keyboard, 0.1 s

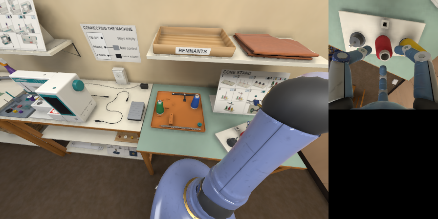R 483 523 314, 1 99 11, 100 0 -5, 55, tips 0 -36 146, 31 18 146, -31 17 147. Base. Camera 1469, 0 77 64, 100 0 0

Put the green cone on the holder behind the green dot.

> a15 r9 w5 z2
